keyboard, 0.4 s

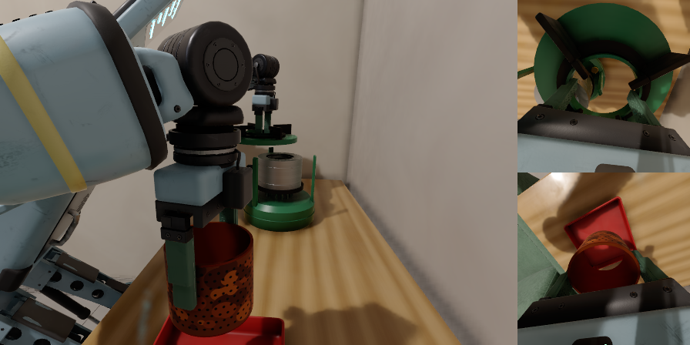R -53 181 272, 0 100 -1, 28 1 96, 96. L 16 111 917, -1 100 0, 29 1 96, 91. Base. Camera 361, 0 26 97, 100 -1 0

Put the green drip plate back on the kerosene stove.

R> x10 L> d39 s82 q1 z6
